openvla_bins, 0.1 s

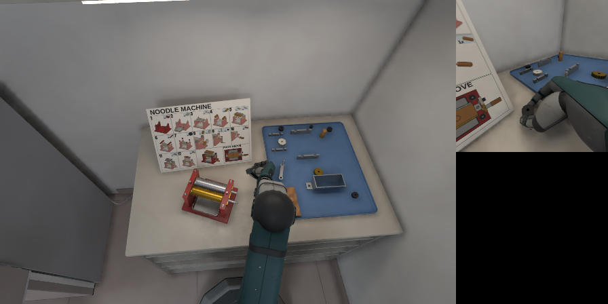R 135 63 1137, -41 -11 90, 81 -50 31, 11, tips 16 28 124, 16 64 125, 6 44 69. Base. Camera 1012, 0 -53 -85

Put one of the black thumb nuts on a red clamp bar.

128 128 128 128 128 128 0 128 128 128 128 128 128 128 128 128 128 128 128
